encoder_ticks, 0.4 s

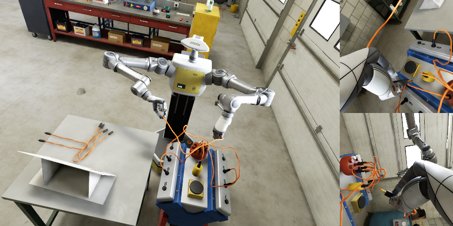R joints 72 84 -62 132 117 -19 -67, 574 -129 344, 63 43 -65, -32 90 29, 0, tips 17 40 133, 18 60 135, 7 48 68, -11 47 60. L joints 86 67 -65 113 80 -78 37, 656 221 343, -7 21 -97, -88 44 16, 0, tips 17 -41 133, 18 -62 135, 7 -48 67, -11 -47 60. Torso joints 770. Base. Camera 1495 -73 1200, -75 -1 -66, -14 98 14
2870,3004,1343,3555,3380,1835,1289,0,17,40,133,18,60,135,7,48,68,-11,47,60,3023,2813,1304,3337,2955,1159,2468,0,17,-41,133,18,-62,135,7,-48,67,-11,-47,60,770,0,0,2048

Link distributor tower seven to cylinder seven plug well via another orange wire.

2898,2974,1320,3566,3326,1831,1313,0,25,72,117,24,28,117,7,48,68,-11,46,60,2995,2822,1299,3336,2915,1193,2459,0,21,-73,118,24,-27,117,7,-49,67,-11,-47,60,770,0,0,2048
